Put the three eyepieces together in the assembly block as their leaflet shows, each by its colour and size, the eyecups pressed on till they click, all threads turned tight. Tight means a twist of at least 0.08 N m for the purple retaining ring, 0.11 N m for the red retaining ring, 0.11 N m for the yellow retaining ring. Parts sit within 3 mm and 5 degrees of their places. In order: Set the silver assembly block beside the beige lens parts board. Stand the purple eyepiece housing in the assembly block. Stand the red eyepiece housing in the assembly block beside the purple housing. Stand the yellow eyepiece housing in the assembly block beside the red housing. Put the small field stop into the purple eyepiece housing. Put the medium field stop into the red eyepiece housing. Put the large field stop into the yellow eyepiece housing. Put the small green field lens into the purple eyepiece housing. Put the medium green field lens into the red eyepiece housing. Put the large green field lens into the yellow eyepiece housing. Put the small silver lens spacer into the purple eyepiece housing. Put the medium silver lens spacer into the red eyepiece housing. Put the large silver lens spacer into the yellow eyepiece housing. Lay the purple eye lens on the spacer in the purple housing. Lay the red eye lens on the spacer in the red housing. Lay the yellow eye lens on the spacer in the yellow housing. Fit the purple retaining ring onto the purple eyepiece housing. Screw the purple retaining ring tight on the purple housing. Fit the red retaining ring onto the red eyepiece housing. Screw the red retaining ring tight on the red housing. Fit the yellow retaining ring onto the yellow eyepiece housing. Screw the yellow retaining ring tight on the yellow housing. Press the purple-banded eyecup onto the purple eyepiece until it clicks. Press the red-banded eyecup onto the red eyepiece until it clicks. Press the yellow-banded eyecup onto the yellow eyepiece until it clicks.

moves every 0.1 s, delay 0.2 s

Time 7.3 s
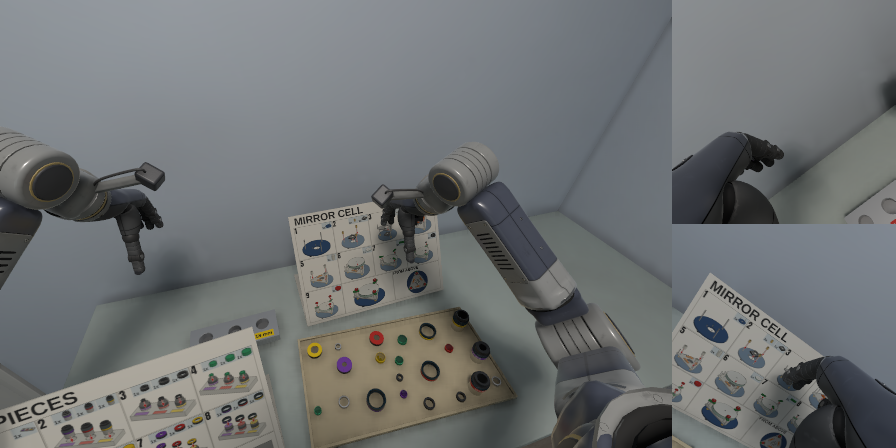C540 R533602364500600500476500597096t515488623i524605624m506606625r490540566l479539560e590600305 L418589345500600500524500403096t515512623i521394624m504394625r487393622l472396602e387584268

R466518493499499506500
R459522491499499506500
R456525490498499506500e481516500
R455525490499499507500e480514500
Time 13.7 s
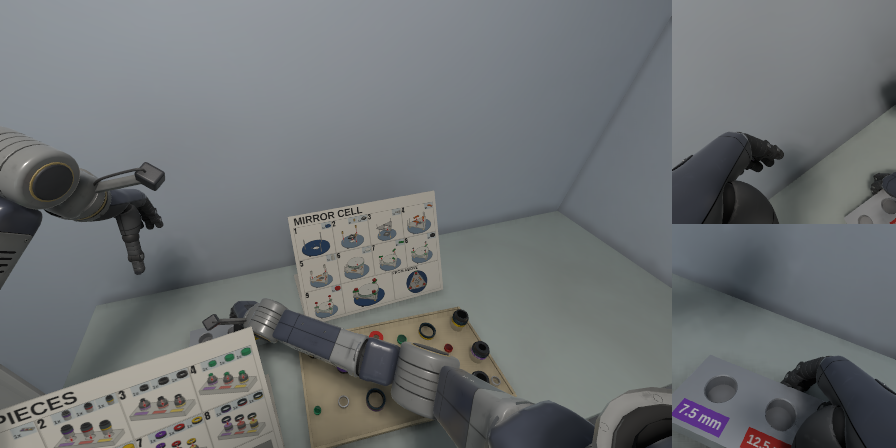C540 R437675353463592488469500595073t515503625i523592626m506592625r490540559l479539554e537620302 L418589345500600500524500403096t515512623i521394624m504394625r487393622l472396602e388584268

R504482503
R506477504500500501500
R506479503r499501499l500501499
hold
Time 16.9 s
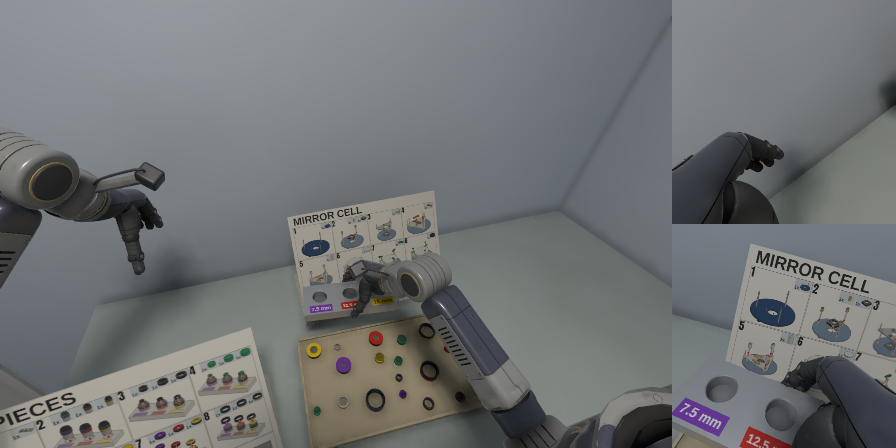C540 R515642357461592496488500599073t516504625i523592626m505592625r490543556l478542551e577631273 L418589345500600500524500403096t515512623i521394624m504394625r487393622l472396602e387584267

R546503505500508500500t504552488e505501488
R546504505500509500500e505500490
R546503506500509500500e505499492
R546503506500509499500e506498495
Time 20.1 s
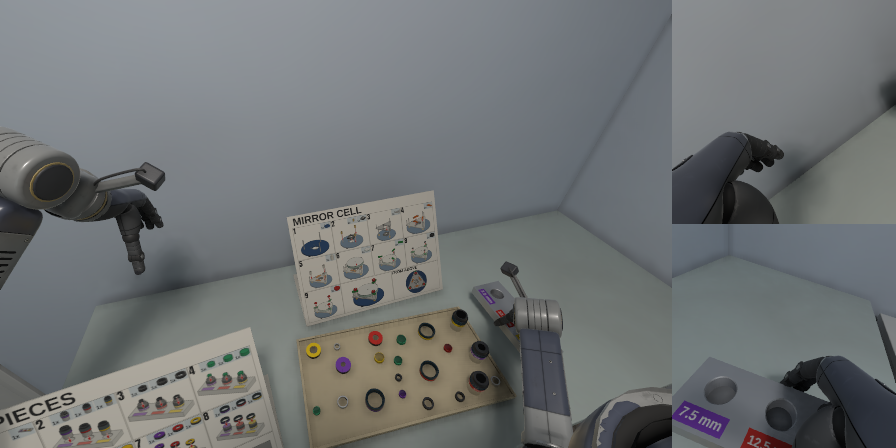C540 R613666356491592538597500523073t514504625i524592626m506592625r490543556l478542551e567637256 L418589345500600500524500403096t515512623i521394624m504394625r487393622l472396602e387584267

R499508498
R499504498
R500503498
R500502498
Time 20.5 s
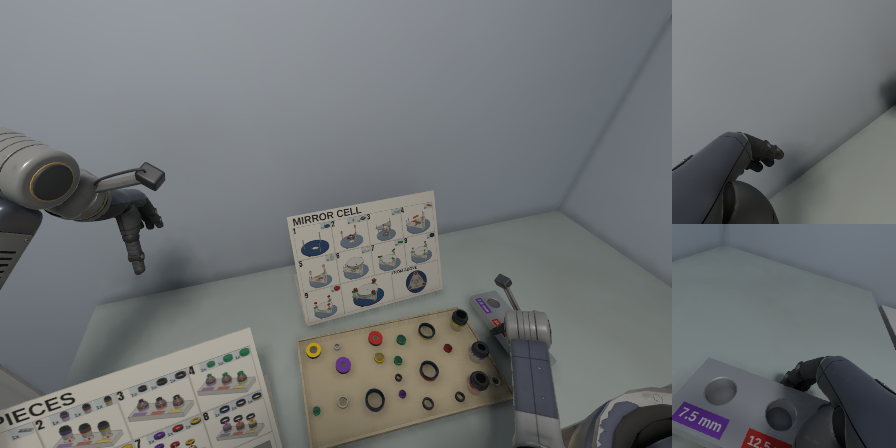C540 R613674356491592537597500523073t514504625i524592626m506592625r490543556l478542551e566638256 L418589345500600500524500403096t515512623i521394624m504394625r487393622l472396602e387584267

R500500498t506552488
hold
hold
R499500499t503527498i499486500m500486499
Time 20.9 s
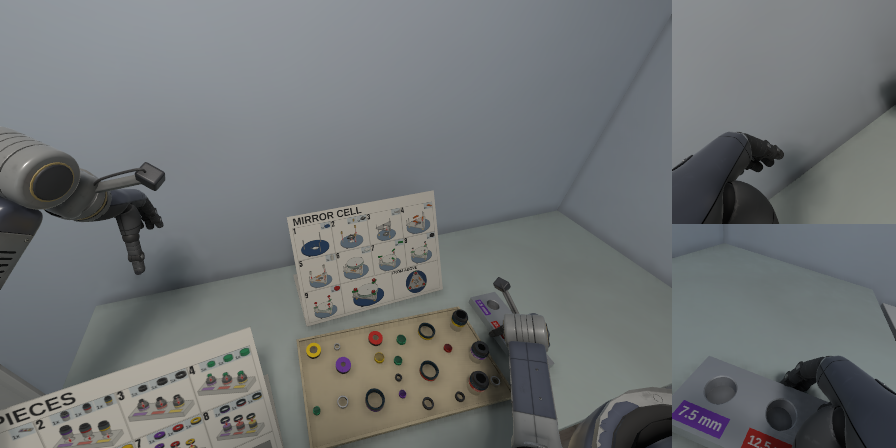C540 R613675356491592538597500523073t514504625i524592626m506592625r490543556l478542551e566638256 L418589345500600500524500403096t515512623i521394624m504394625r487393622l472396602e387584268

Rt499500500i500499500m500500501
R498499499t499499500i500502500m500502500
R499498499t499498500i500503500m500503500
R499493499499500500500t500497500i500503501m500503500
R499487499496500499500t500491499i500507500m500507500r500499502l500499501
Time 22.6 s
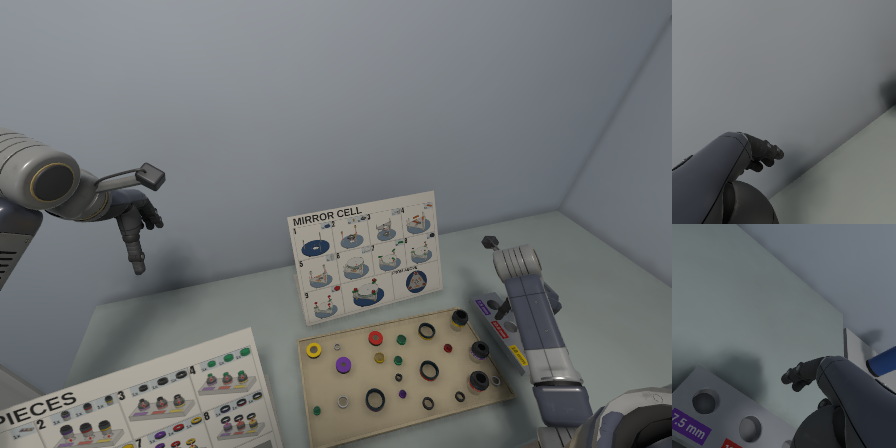C540 R613655357500600500597500523096t515490624i524603625m506603625r490541566l479539560e584627275 L418589345500600500524500403096t515512623i521394624m504394625r487393622l472396602e387584268

hold
R499500499
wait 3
R494499500500492500500t500511501i500491500m500491500
R489500501500485500500t500515501i500487500m500487500
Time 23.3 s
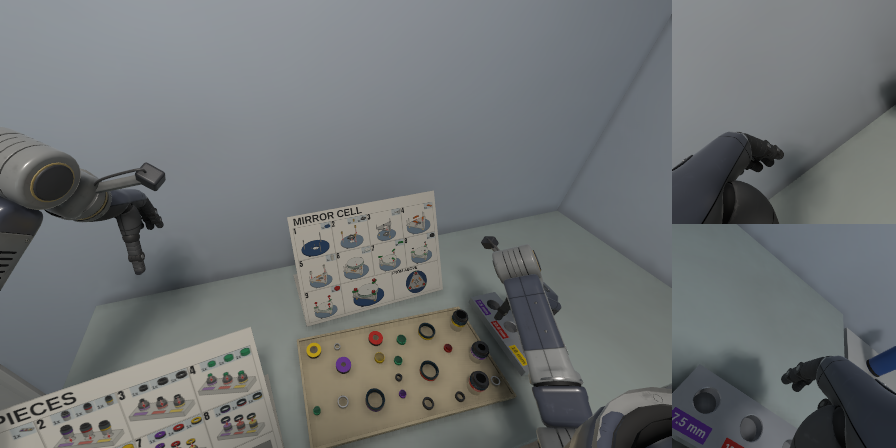C540 R613655357500600500597500523096t515490624i524603625m506603625r490540566l479539560e584627275 L418589345500600500524500403096t515512623i521394624m504394625r487393622l472396602e387584268

R488500501501482500500i500488500m500487500e500504488
R488499501501481500500t500510500i500489500m500488500
R488499500500482500500t500511500i500488500m500488500
R488500500500482500500t500502500i500499500m500499500
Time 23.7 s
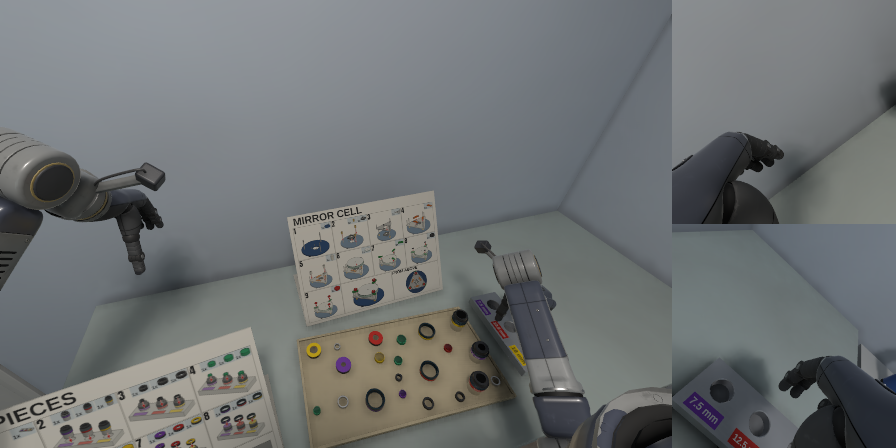C540 R609656358500600500590500544070t515504625i524590625m506590625r490540566l479539560e584629269 L418589345500600500524500403096t515512623i521394624m504394625r487393622l472396602e387584268

R488500500500482500500t501517498i499493499m500493499r500500499l500500499
R489499500500482500500t500501500i500496500m500497500r500500501l501500500
R490500500500482500500t500503500i500495500
R490500499501481500500t500509499i500495500m500495500r499500500
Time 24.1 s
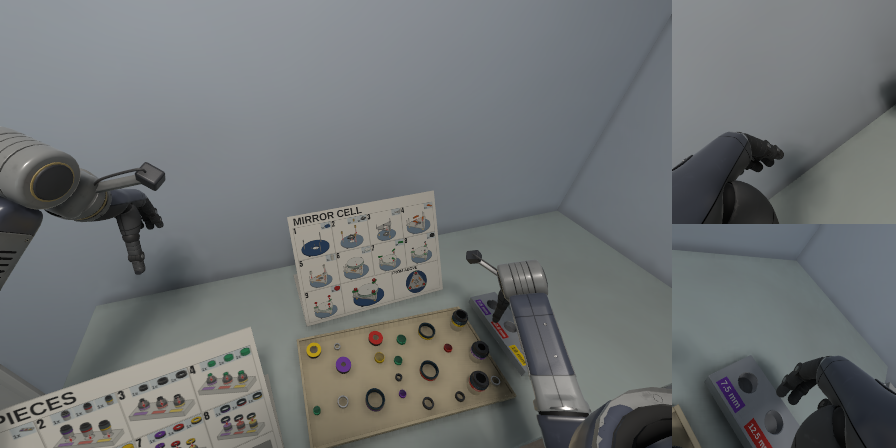C540 R603656358500600500574500567051t515516624i524581625m506582625r490540565l478539559e582631265 L418589345500600500524500403096t515512623i521394624m504394625r487393622l472396602e387584268

R490499498501481500500t502531492i499486498m500486497r500500497l500500498e502501491
R490499498500482501500t500507499i500496500m500496500r500500499l500500499
R490500497500482501500t499490501i500504500m500503501r500500501l500500501
R491500497500482500500t499480504l500500501
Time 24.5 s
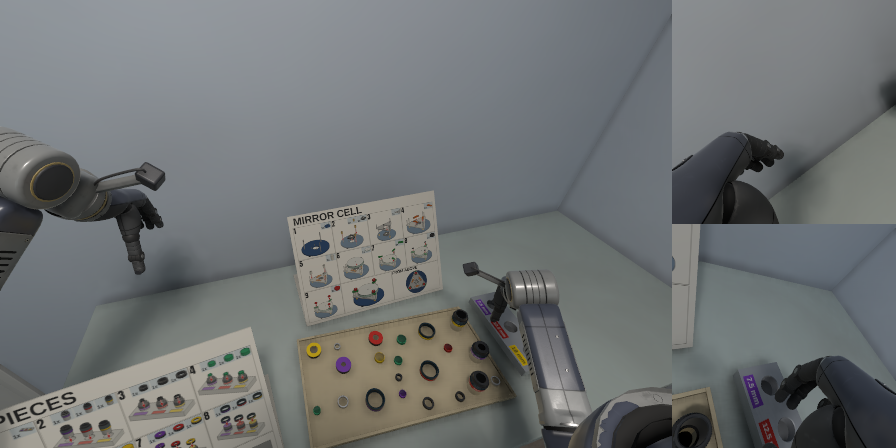C540 R599656358500600500552500585023t516533621i523570624m506571623r490540565l479539559e582631261 L418589345500600500524500403096t515512623i521394624m504394625r487393622l472396602e387584268

R491500496500482500500r500500501
R491499496500482500500
R492500495500482500500
R493500494500482500500
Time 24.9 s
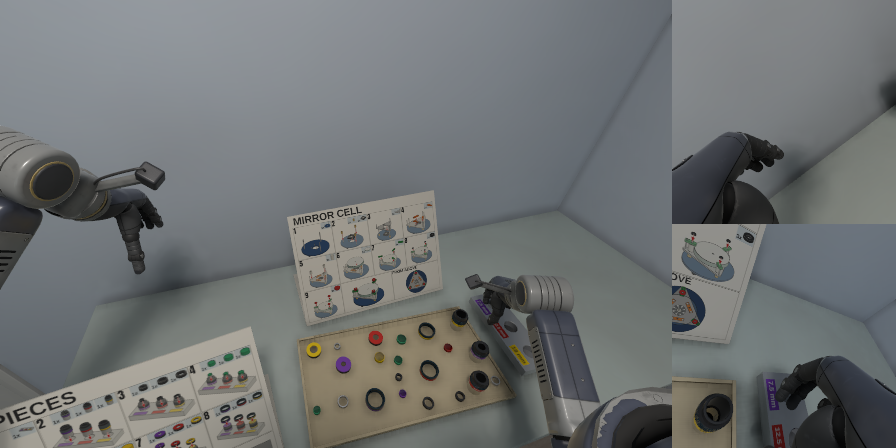C540 R595656357500600500527500596046t515517624i524577625m506578625r490540566l479539560e583631258 L418589345500600500524500403096t515512623i521394624m504394625r487393622l472396602e387584268

R494500493500482500500e508496495
R493500492500481500500e509495495
R494499492500482501500
R495499491500482501500
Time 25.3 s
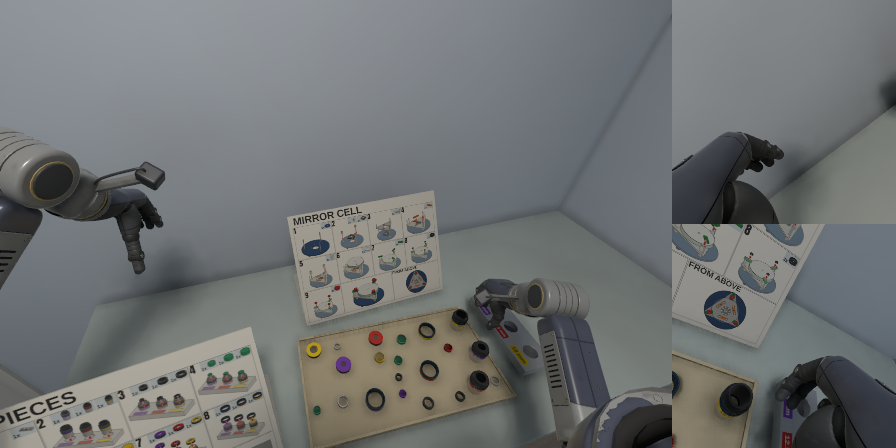C540 R591656355501600500499500600047t515516625i524578625m506578625r490540566l479539560e585630256 L418589345500600500524500403096t515512623i521394624m504394625r487393622l472396602e387584268

R496500489500482500500
R497500488500482500500
R497500488500482500500
R497500487500482500500e501499502
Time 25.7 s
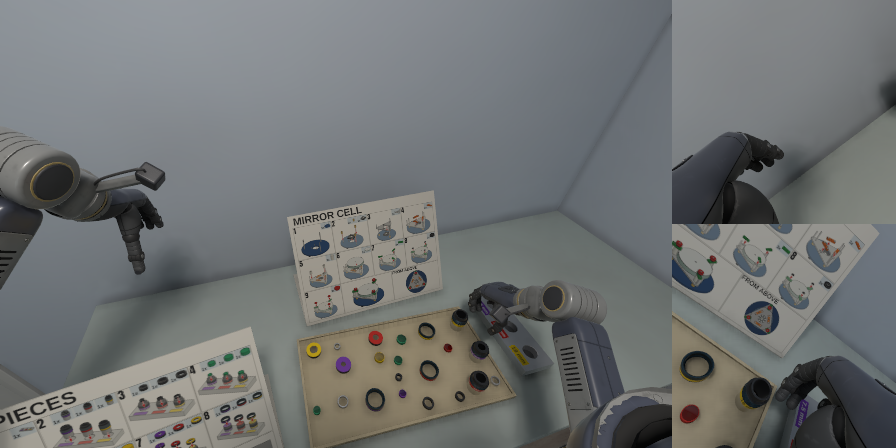C540 R589656351500600500472500596047t515516625i524578625m506578625r490540566l479539560e587629254 L418589345500600500524500403096t515512623i521394624m504394625r487393622l472396602e387584268

R497500487500481500500e500500503
R496500487500481500500
R497499487500482500500
R498500487500482500500
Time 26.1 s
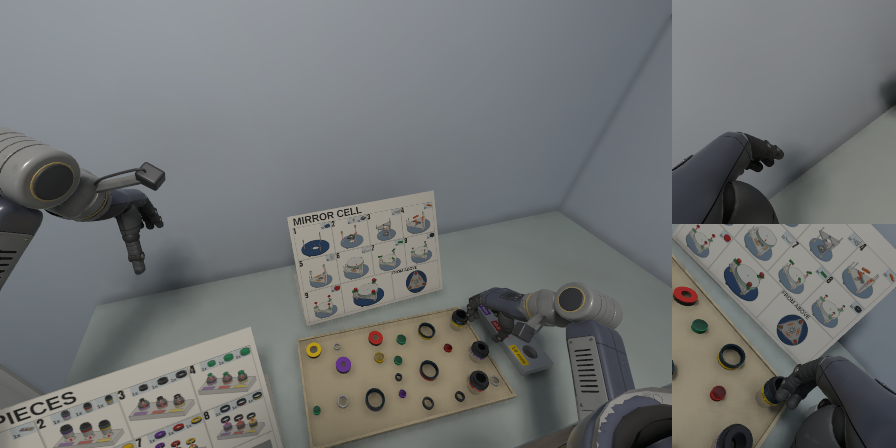C540 R588656346500600500446500584047t515516625i524578625m506578625r490540566l479539560e588629254 L418589345500600500524500403096t515512623i521394624m504394625r487393622l472396602e387584268

R498500487500482500500
R497500489499484501500
R498500493499491501500
R499499497500497500500
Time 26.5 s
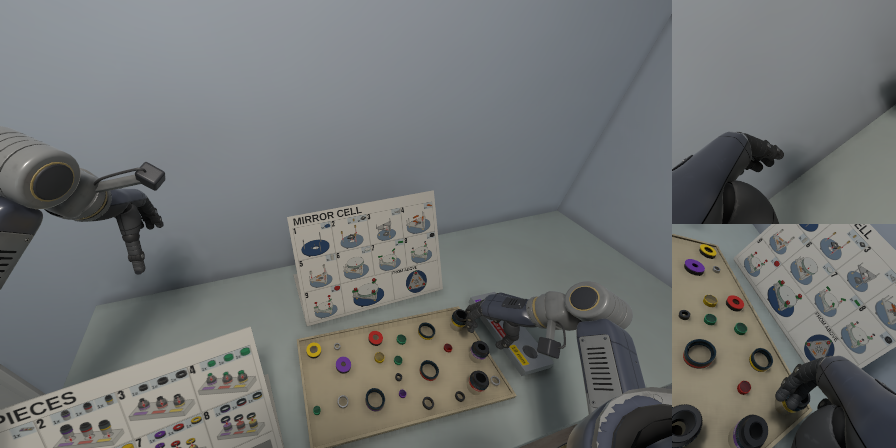C540 R587657341500600500425500566047t515516625i524578625m506578625r490540566l479539560e591627255 L418589345500600500524500403096t515512623i521394624m504394625r487393622l472396602e387584268

hold
hold
R500509499
R500519499
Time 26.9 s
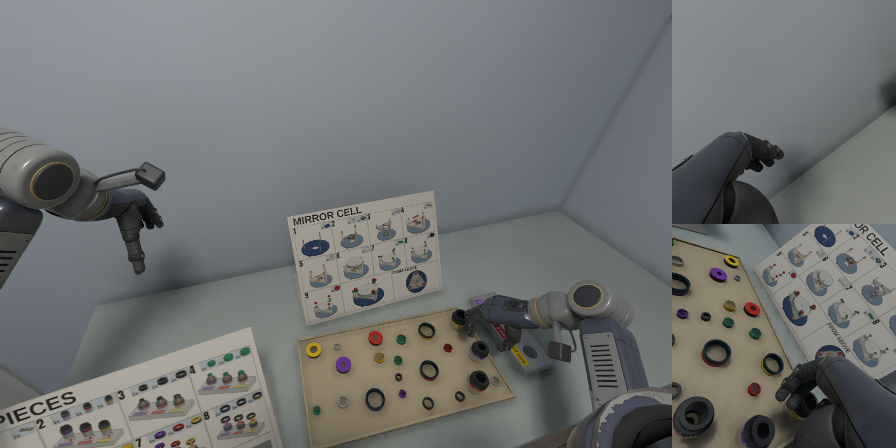C540 R586656340500600500422500562047t515516625i524578625m506578625r490540566l479539560e592626255 L418589345500600500524500403096t515512623i521394624m504394625r487393622l472396602e387584268

R500522499
R500520499
R500516499
R500511499e500500499
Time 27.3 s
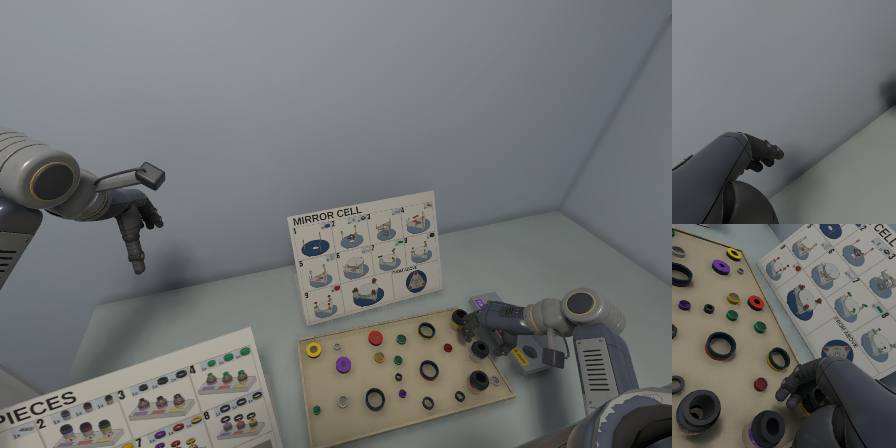C540 R587664340500600500422500562047t515516625i524578625m506578625r490540566l479539560e589628254 L418589345500600500524500403096t515512623i521394624m504394625r487393622l472396602e387584268

R500505499
R500501499
hold
hold
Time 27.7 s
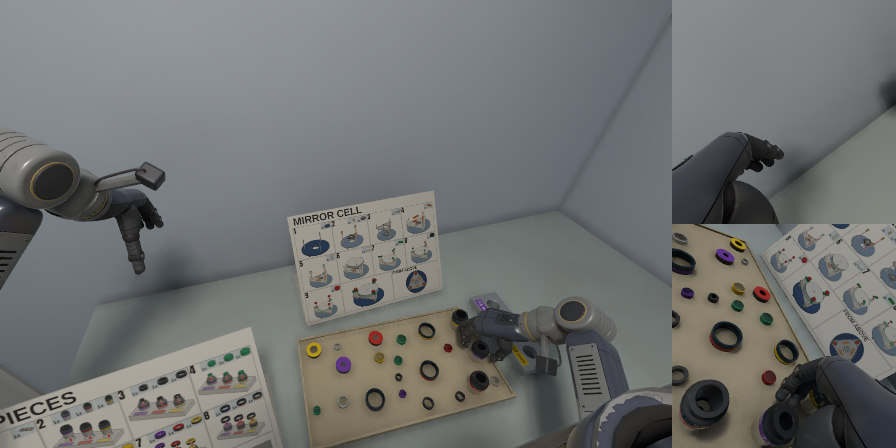C540 R587669340500600500422500562047t515516625i524578625m506578625r490540566l479539560e588629254 L418589345500600500524500403096t515512623i521394624m504394625r487393622l472396602e387584268

Rt500506500i500496501m500495500
hold
Rt500506500i500496500m500495500
Rt500505500i500494500m500495500
Rt500505500i500494500m500495500
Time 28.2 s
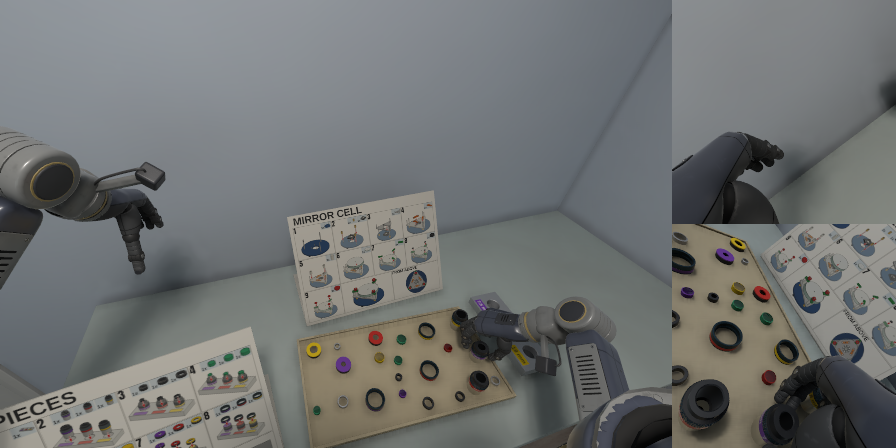C540 R587669340500600500422500562037t515521625i524574626m506573625r490540566l479539560e588629254 L418589345500600500524500403096t515512623i521394624m504394625r487393622l472396602e387584268

Rt500505500i500495500m500495500
Rt500501500i500499500m500499500
Rt501510498i499496499m500497499r500500499l500500499
Rt501518495i499492498m500493497r500500497l501500497
Rt502523493i499489497m500490496
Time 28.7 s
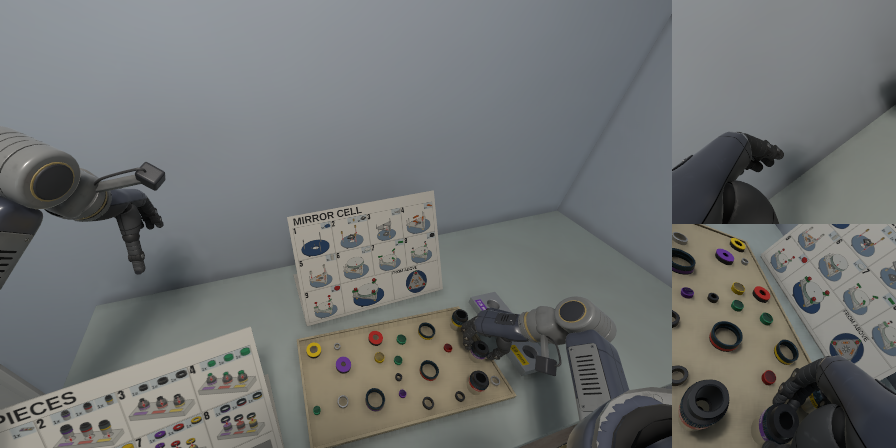C540 R587669340500600500422500562032t515522625i524570626m506570626r490540566l479539560e588629254 L418589345500600500524500403096t515512623i521394624m504394625r487393622l472396602e387584268

Rr500500497
Rt502522494i499487497m500489497r500500497l501500497
hold
Ri498487497r500500497
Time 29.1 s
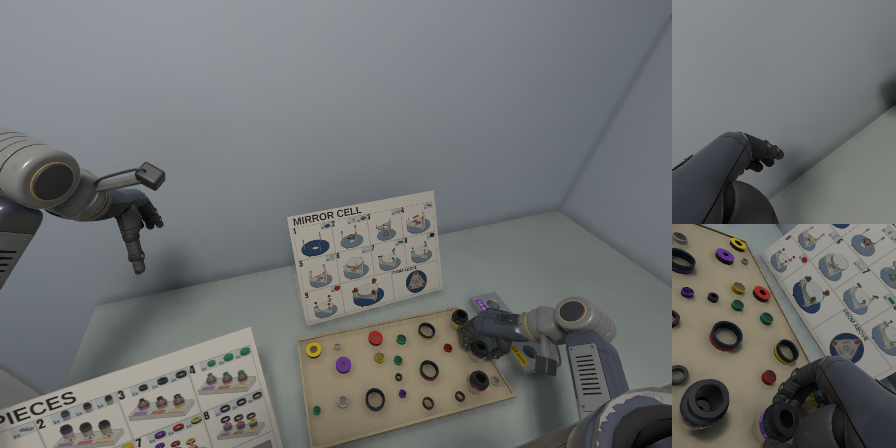C540 R587669340500600500422500562029t515525624i524570626m506569625r490540562l479539556e588629254 L418589345500600500524500403096t515512623i521394624m504394625r487393622l472396602e387584268

Rm499489496r500500497l500500498
R500496499
R500490499
R500482499r500501498l500501498
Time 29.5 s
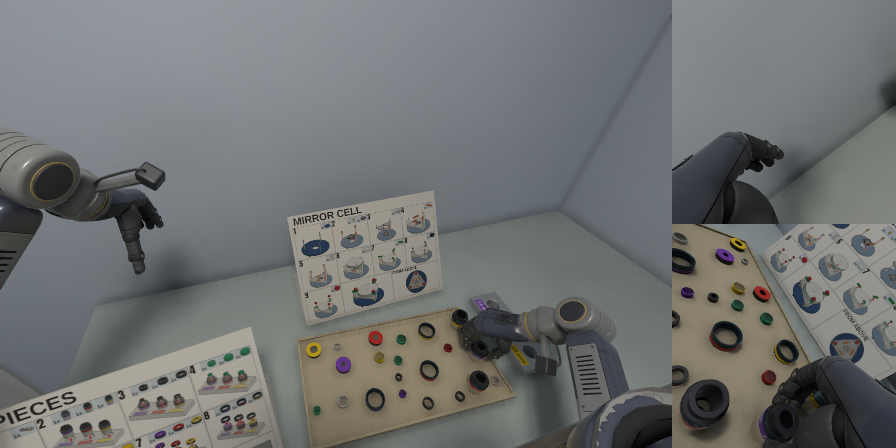C540 R587668340500600500422500562029t515525624i524569626m506568625r490540559l479539553e588628254 L418589345500600500524500403096t515512623i521394624m504394625r487393622l472396602e387584268

R501474500
R505470507500501500500
R511468516500502500500
R519474525500504500500r499501499l500501499
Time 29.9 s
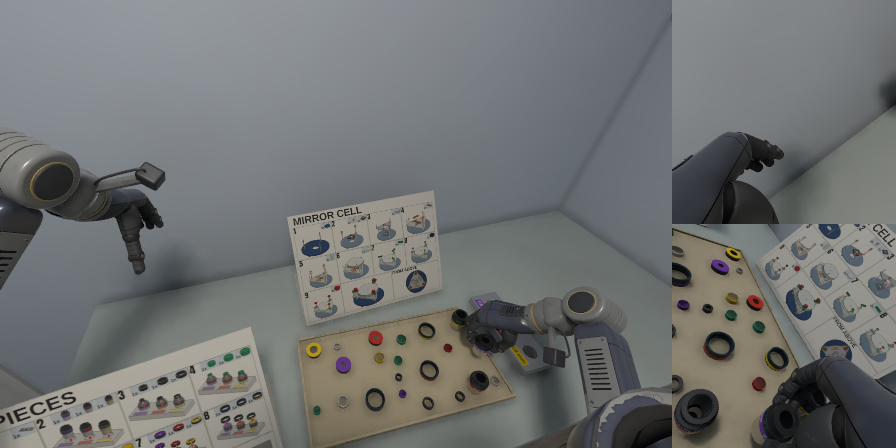C540 R588658341500600500422500563029t515525624i524569626m506568625r490540557l479540552e592626256 L418589345500600500524500403096t515512623i521394624m504394625r487393622l472396602e387584268

R526485534500506500500
R529494540500506500500e519474533
R530498542500506500500r500502499l500501500e516473536
R530502540501506500500e509475536
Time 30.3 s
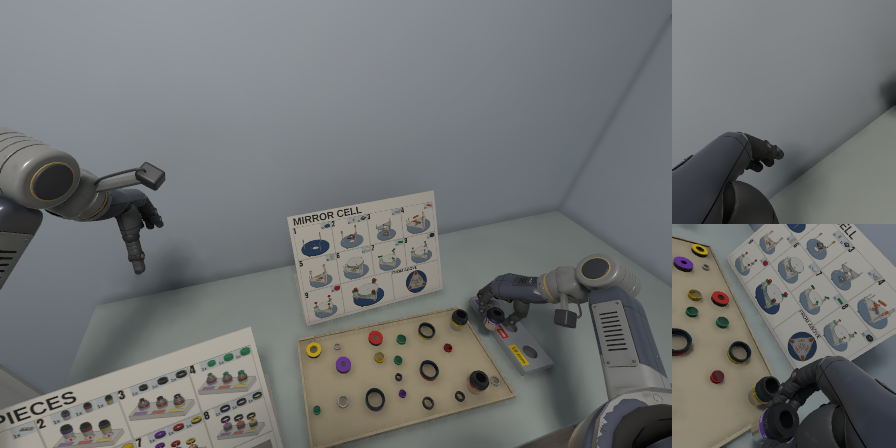C540 R598651356500600499427500568029t515525624i524569626m506568625r490541556l478541551e601616268 L418589345500600500524500403096t515512623i521394624m504394625r487393622l472396602e387584268

R527506536501506499500
R521513528501505499500
R514520518501503499500
R508522509
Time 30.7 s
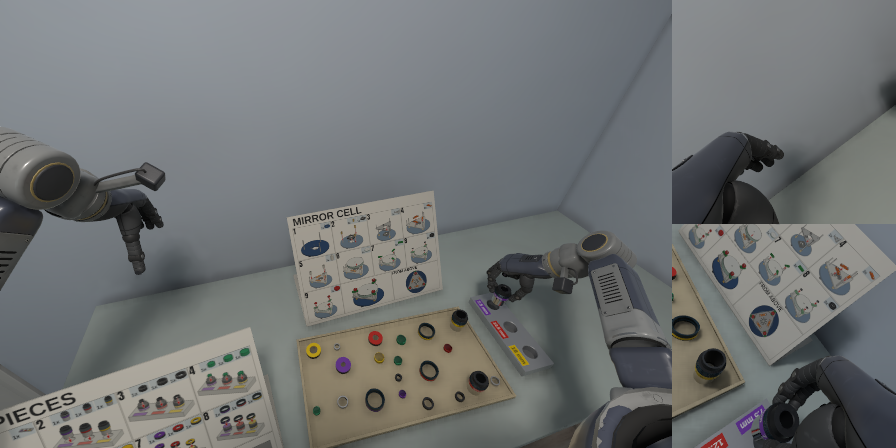C540 R609654372499600499433500574029t515525624i524569626m506568625r490543556l478542551e603606283 L418589345500600500524500403096t515512623i521394624m504394625r487393622l472396602e387584267

R503518502
R501512499
R500505498
hold
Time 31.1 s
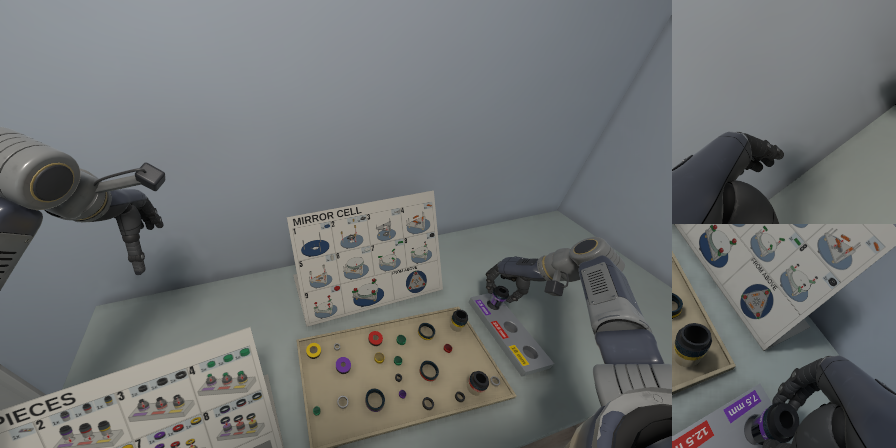C540 R612662375500600500434500575029t515525624i524569626m506568625r490543556l478542551e601606287 L418589345500600500524500403096t515512623i521394624m504394625r487393622l472396602e387584267

hold
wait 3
R499498498
hold
hold
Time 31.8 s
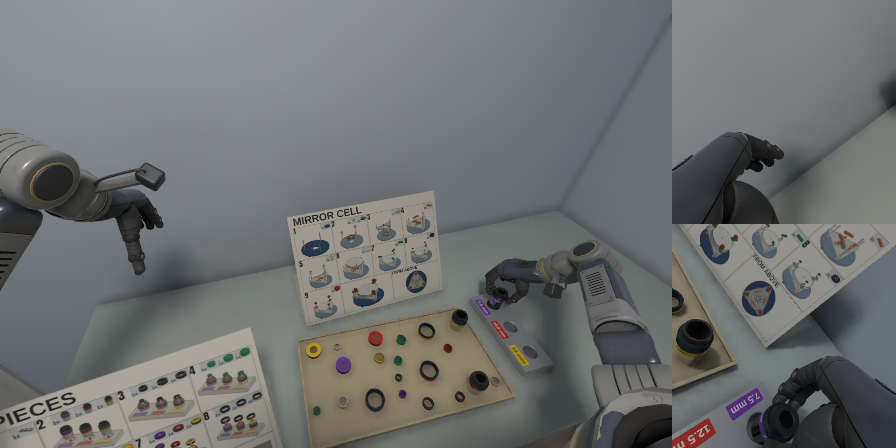C540 R611662375500600500434500575029t515525624i524569626m506568625r490543556l478542551e601606287 L418589345500600500524500403096t515512623i521394624m504394625r487393622l472396602e387584267

hold
R497498499
R496499500
hold
hold
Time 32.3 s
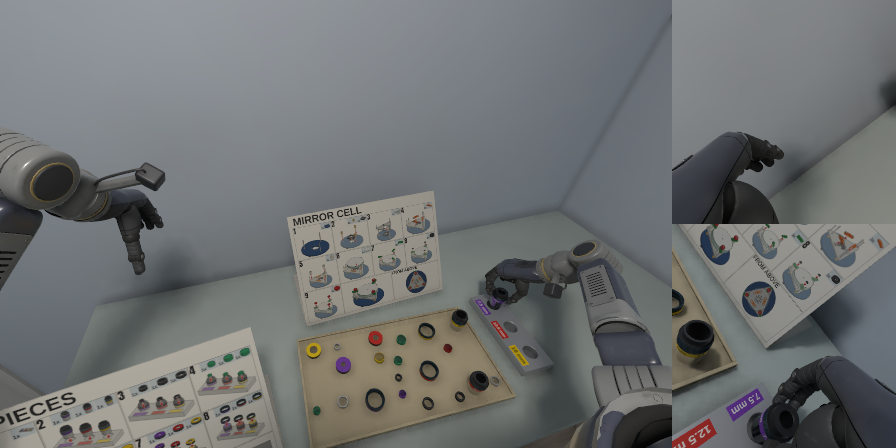C540 R611662375500600500433500575029t515525624i524569626m506568625r490543556l478542551e601607287 L418589345500600500524500403096t515512623i521394624m504394625r487393622l472396602e387584267

hold
R499501499
R499504499
R499505499
R499505499
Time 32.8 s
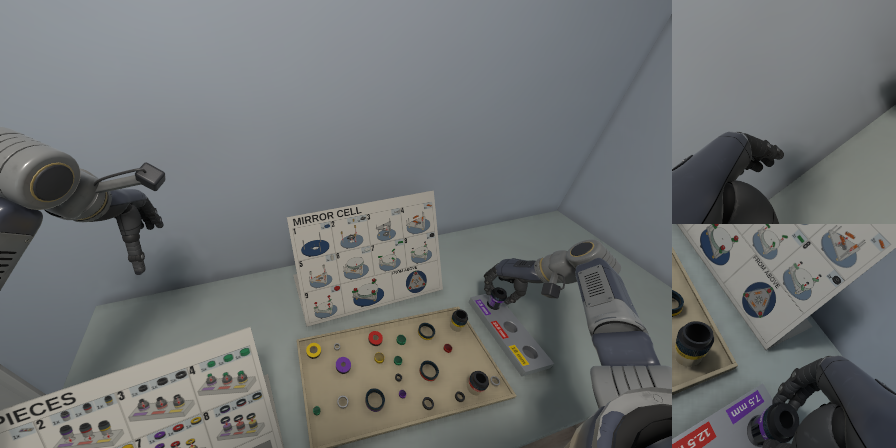C540 R611663375500600500434500575029t515525624i524569626m506568625r490543556l478542551e600607287 L418589345500600500524500403096t515512623i521394624m504394625r487393622l472396602e387584267

R499507499
R499509498
R499510498
R500509498
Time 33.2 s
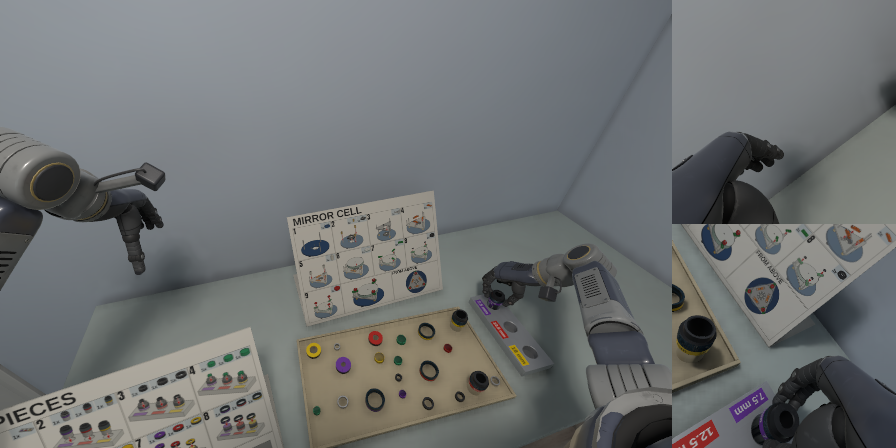C540 R610667375500600500434500575029t515525624i524569626m506568625r490543556l478542551e599607288 L418589345500600500524500403096t515512623i521394624m504394625r487393622l472396602e387584267

R499505499
hold
hold
hold
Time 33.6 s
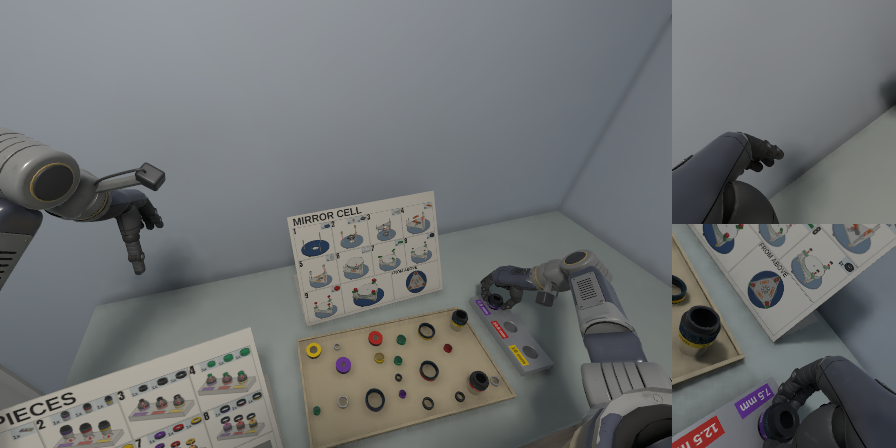C540 R611669375500600500434500575029t515525625i524569626m506568625r490543556l478542551e599608289 L418589345500600500524500403096t515512623i521394624m504394625r487393622l472396602e387584268

Rt501517496i499491498m500493498
Rt500506499i500497499m500498499
Rt500499500i500501500m500501500
Rt500498500i500502500m500502500
Rt500497500i500504500m500503500
Rt500496500i500504500m500504500
Rt500496500i500504500m500505500r500498504l500498504
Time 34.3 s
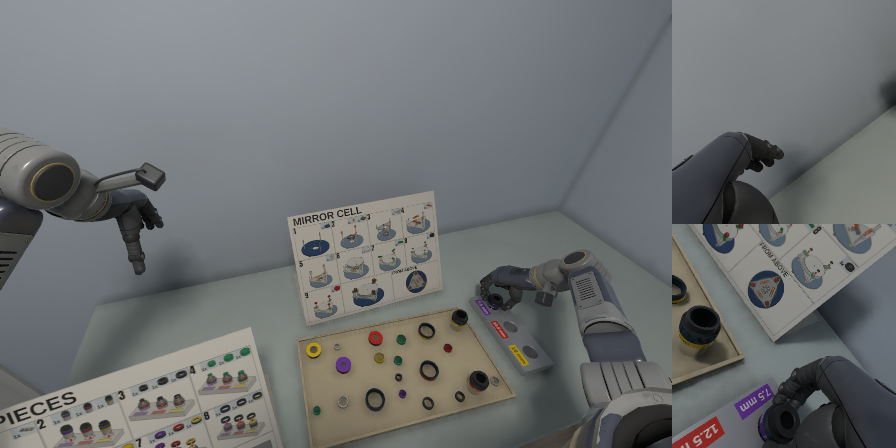C540 R610670375500600500434500575033t515522625i524571626m506570625r490543556l478542551e599608289 L418589345500600500524500403096t515512623i521394624m504394625r487393622l472396602e387584268

Rt500498500m500503500r500499504l500499503
Rm501502500r500498507l501498506
Rl501500503
Rr500500504l500500503
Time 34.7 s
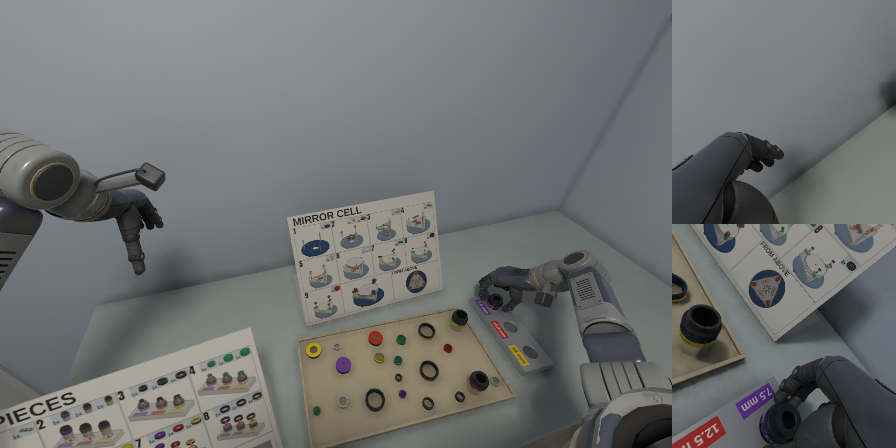C540 R610670375500600500434500575041t515518625i524575626m506575625r490541559l478541554e599608289 L418589345500600500524500403096t515512623i521394624m504394625r487393622l472396602e387584267

Rr500500502l500500502
Rr500500502
hold
Rr500500502l501500501
R500497498t500497500i500503500m500503500
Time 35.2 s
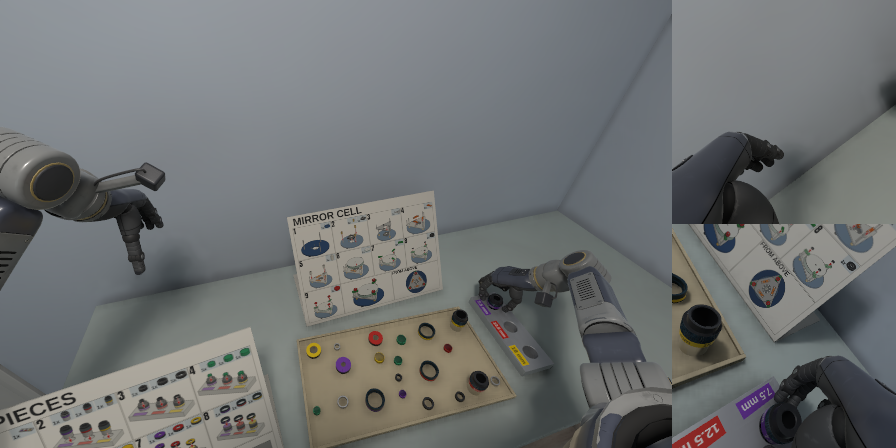C540 R610670375500600500434500575042t515518625i524575626m507575625r490541565l478540558e599608289 L418589345500600500524500403096t515512623i521394624m504394625r487393622l472396602e387584267

R499487498
R497477495500499500500l500499501
R491471485500494500500e510501484
R484471472500489500500
R478480463500485500500
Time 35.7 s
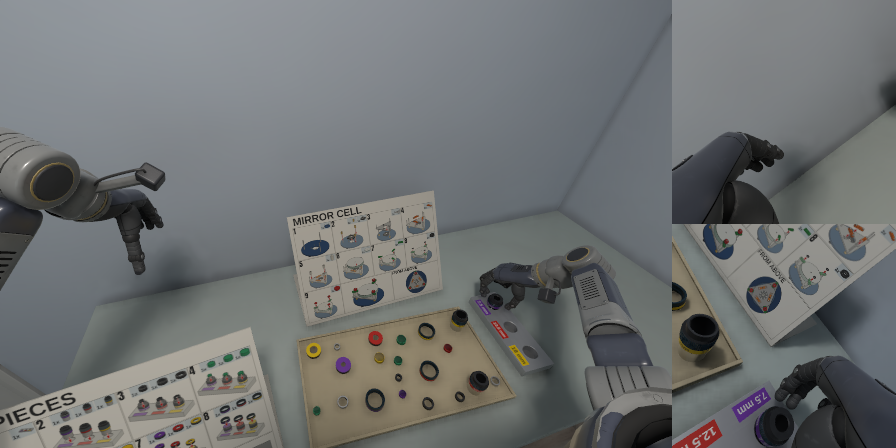C540 R610663373500600500432500574047t515516625i524578626m507578625r490541566l479539559e601608284 L418589345500600500524500403096t515512623i521394624m504394625r487393622l472396602e387584267

R474491457500482501500
R473498456499481501500
R473500456499481500500
R473500456500481500500
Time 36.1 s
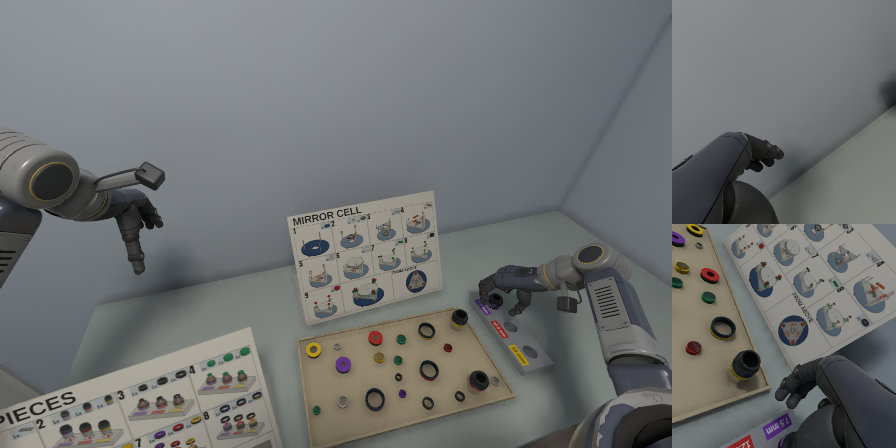C540 R600656357500600500417500556047t515516625i524578626m507578625r490541566l479539560e602615272 L418589345500600500524500403096t515512623i521394624m504394625r487393622l472396602e387584268

R473499455500482501500e493512475
R474499457499482501500
R476500459499483501500
R480501465499485501500
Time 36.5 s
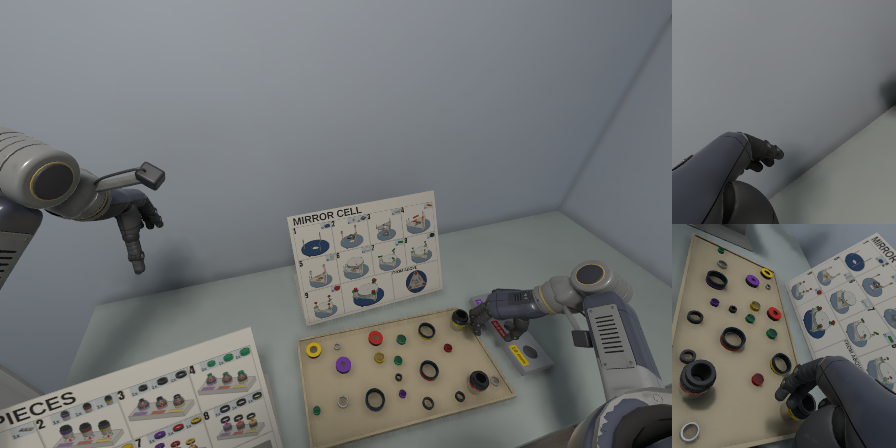C540 R589656338501600501405500531047t515516625i524578626m507578625r490541566l479539560e598621260 L418589345500600500524500403096t515512623i521394624m504394625r487393622l472396602e387584268

R483501472499488500500
R487501479500491500500
R491502485500494501500
R496501492499497501500
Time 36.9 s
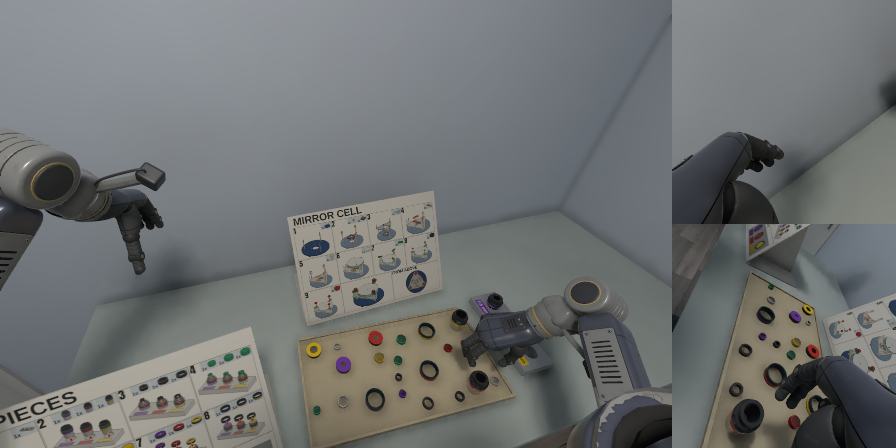C540 R580657325501600500401501511047t515516625i524578626m507578625r490541566l479539560e593625253 L418589345500600500524500403096t515512623i521394624m504394625r487393622l472396602e387584268

R499500497
hold
R500500499
hold
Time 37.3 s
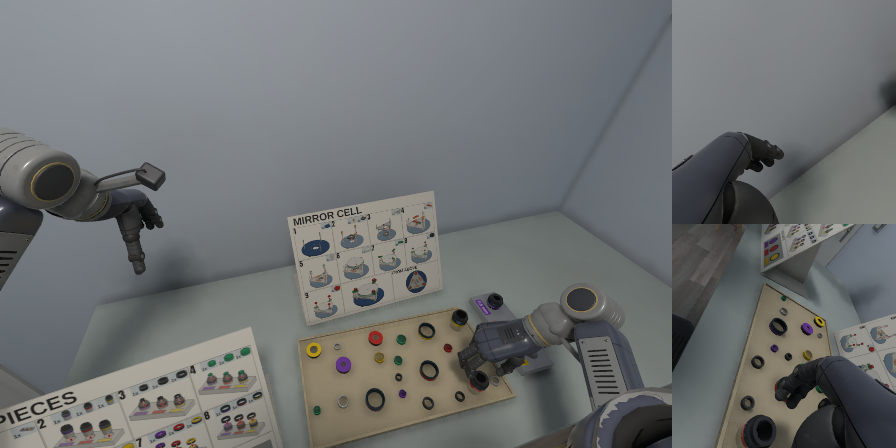C540 R579657322500600500400500507047t515516625i524578626m507578625r490541566l479539560e593626253 L418589345500600500524500403096t515512623i521394624m504394625r487393622l472396602e387584268

hold
hold
R501500499
hold
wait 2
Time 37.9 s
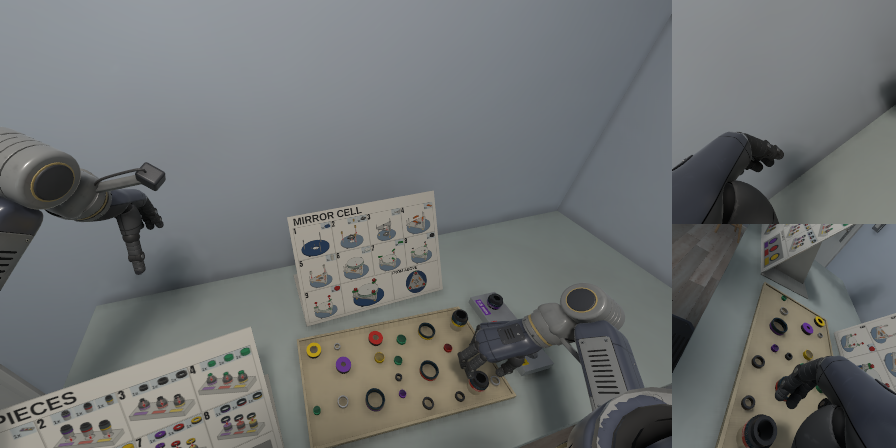C540 R579657322500600499400500507047t515516625i524578626m507578625r490541566l479539560e593626252 L418589345500600500524500403096t515512623i521394624m504394625r487393622l472396602e387584268

R500508498
R500517498501499499500
R499519499
R499517499500500500500
R500514499
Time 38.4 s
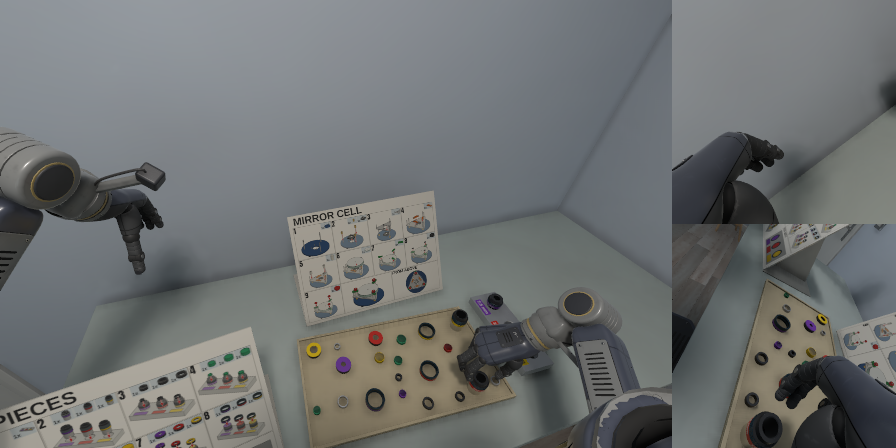C540 R579662322500600500400500506047t515516625i524578626m507578625r490541566l479539560e591627252 L418589345500600500524500403096t515512623i521394624m504394625r487393622l472396602e387584268

R500510499e500500499
R500505499
hold
hold
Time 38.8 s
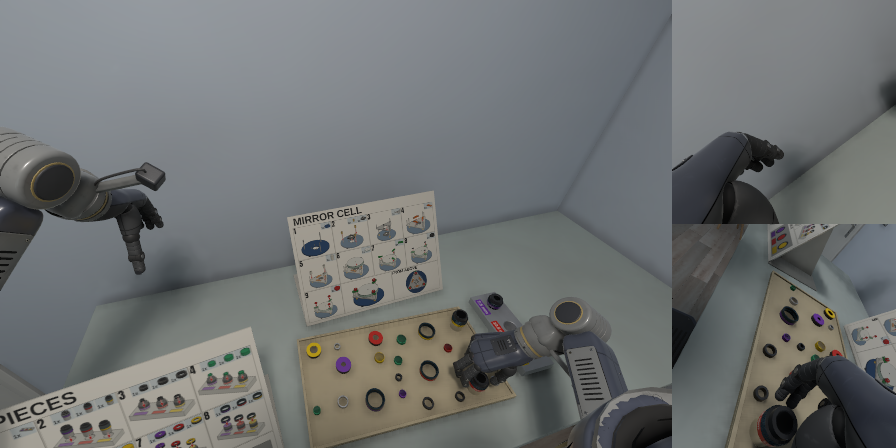C540 R579668322500600500400500506047t515516625i524578626m507578625r490541566l479539560e590628251 L418589345500600500524500403096t515512623i521394624m504394625r487393622l472396602e387584268

hold
Rt500506500i500494500m500495500
hold
Rt500506500i500494500m500495500
Rt500505500i500494500m500495500
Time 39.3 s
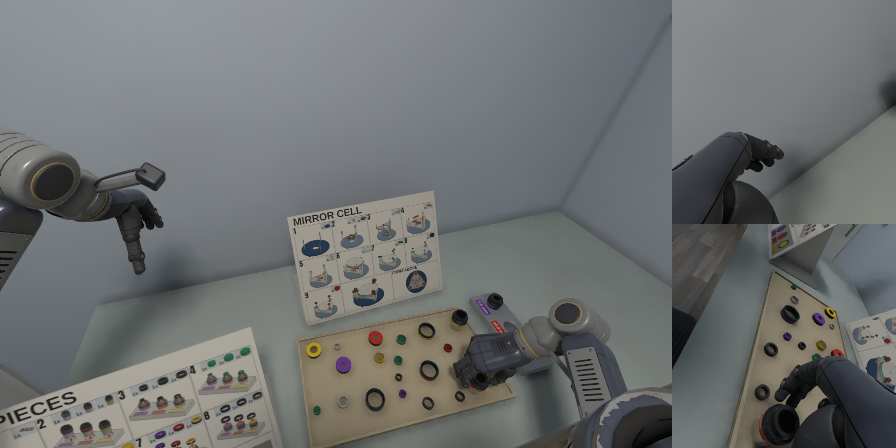C540 R579668322500600500400500506040t515519625i524574626m507575625r490541566l479539560e590628251 L418589345500600500524500403096t515512623i521394624m504394625r487393622l472396602e387584268

Rt500505500i500494500m500495500
Rt500505500i500494500m500495500
Rt500502499i499498499m500499500
Rt501510498i499495499m500497499r500500499l500500499
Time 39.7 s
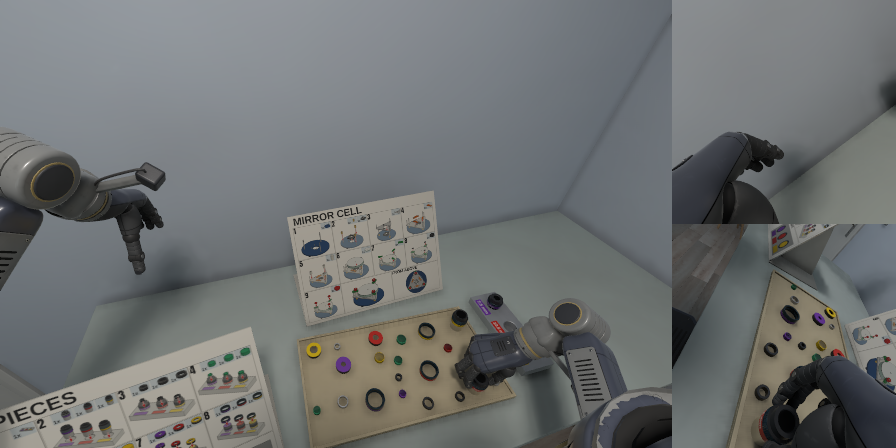C540 R579668322500600500400500506032t515522625i524569626m507570625r490541566l479539560e590628251 L418589345500600500524500403096t515512623i521394624m504394625r487393622l472396602e387584268

Rt502519495i498492497m499494497r500500497l501500497
Rt502524493i499488497m499491496
Rr500500497
Ri499487497m500490497r500500497l501501497
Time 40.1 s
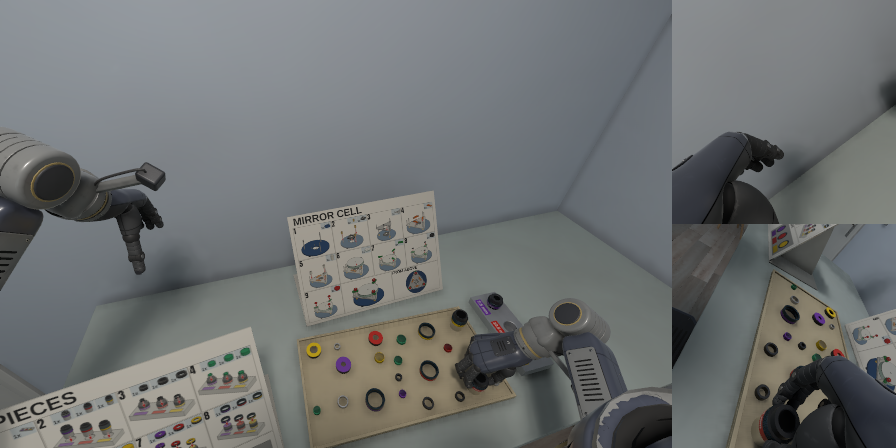C540 R579668322500600500400500506030t515524624i524569625m506569625r490541564l479539557e590628251 L418589345500600500524500403096t515512623i521394624m504394625r487393622l472396602e387584268

Ri498487497
Rr500500497
Rr500500497l500500498
R499496499
